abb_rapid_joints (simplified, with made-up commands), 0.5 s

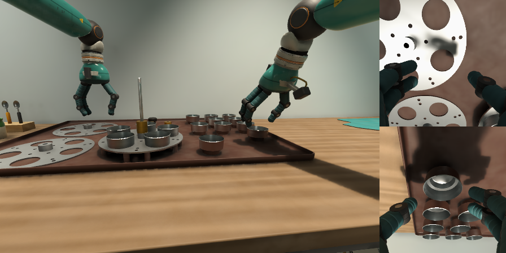R joints 118 28 -81 59 -90 60 101, 678 86 67, 32 33 -89, -72 69 0, 66, tips 0 -42 146, 12 41 147, -12 41 147. L joints 126 88 -118 60 -62 78 -73, 540 571 74, -1 0 -100, 44 -90 0, 65, tips 0 41 145, 12 -40 147, -12 -40 147. Torso joints 375. Base. Head 27 13. Camera 177 43 150, 87 45 -22, 46 -89 0
T_ROB_R: MoveAbsJ [118.2,28.4,-80.6,58.8,-89.9,60.0,101.3], v10, fine, tool0;
T_ROB_R: g_MoveTo 65.6;
T_ROB_R: Set_thumb [0.0,-41.9,145.6];
T_ROB_R: Set_index [11.5,40.7,146.7];
T_ROB_R: Set_middle [-11.5,40.8,146.8];
T_ROB_L: MoveAbsJ [126.0,88.5,-118.3,60.4,-61.9,77.5,-73.5], v10, fine, tool0;
T_ROB_L: g_MoveTo 64.6;
T_ROB_L: Set_thumb [0.0,41.2,145.1];
T_ROB_L: Set_index [11.5,-40.5,146.6];
T_ROB_L: Set_middle [-11.5,-40.4,146.7];
Set_torso [374.8];
Set_base [0.0,0.0,0.0];
Set_head [27.4,12.9];

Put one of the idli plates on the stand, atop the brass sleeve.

T_ROB_R: g_MoveTo 66.1;
T_ROB_R: Set_thumb [0.0,-41.5,145.6];
T_ROB_R: Set_index [11.5,41.3,146.7];
T_ROB_R: Set_middle [-11.5,41.1,146.8];
T_ROB_L: MoveAbsJ [113.6,82.9,-115.1,39.8,-54.3,78.2,-89.6], v200, fine, tool0;
T_ROB_L: g_MoveTo 65.3;
T_ROB_L: Set_thumb [0.0,41.5,145.1];
T_ROB_L: Set_index [11.5,-41.3,146.6];
T_ROB_L: Set_middle [-11.5,-40.8,146.7];
Set_base [-0.1,-0.1,0.0];
Set_head [27.4,12.8];
